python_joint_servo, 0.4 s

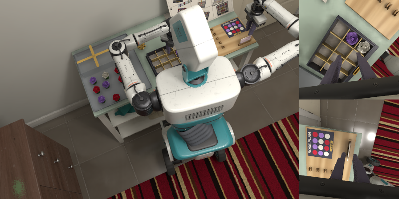R joints 109 79 -107 101 -86 91 -77, 413 -447 127, 0 1 -100, -99 -15 0, 22. L joints 90 13 -90 94 90 -90 45, 423 1 98, 0 1 -100, -59 -81 0, 46. Torso joints 280. Base. Camera -426 208 1461, 40 0 -92, -24 -96 -11
right.servo_j([1.910, 1.376, -1.862, 1.765, -1.495, 1.596, -1.342])
right.gripper.move(0.022)
left.servo_j([1.575, 0.233, -1.569, 1.647, 1.573, -1.578, 0.785])
left.gripper.move(0.046)
torso.move(0.280)
base.move(0.000, 0.000, 0.000)

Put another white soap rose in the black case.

right.servo_j([1.908, 1.376, -1.863, 1.766, -1.497, 1.593, -1.341])
left.servo_j([1.584, 0.470, -1.565, 1.678, 1.581, -1.587, 0.578])
left.gripper.move(0.056)
torso.move(0.282)
